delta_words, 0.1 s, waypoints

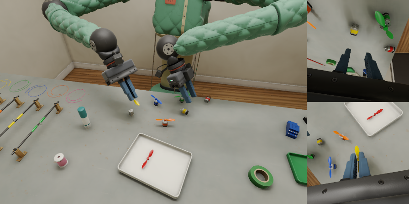R -75 408 468, 44 79 -43, -74 4 -68, 7. L 148 446 506, 45 83 -34, 60 0 80, 34. Camera 524, 0 68 73, 100 0 0

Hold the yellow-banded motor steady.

R left 20 down 4 away 35 tipnear 4 ccw 13 tipright 4 close 7 L left 21 down 10 away 2 tipaway 1
